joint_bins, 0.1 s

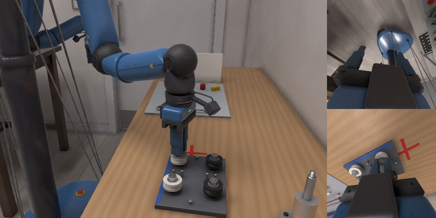R joints 84 13 92 0 -105 159, 124 -650 62, 0 0 -100, 89 45 0, 16. L joints 10 -24 134 0 -111 -10, 276 250 87, 0 0 -100, 0 -100 0, 94. Torso joints 777. Base. Camera -268 -1132 427, 54 75 -38, 81 -58 0

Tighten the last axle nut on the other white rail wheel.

128 127 129 128 128 132 84 128 128 128 128 128 128 255 128 128 128 128
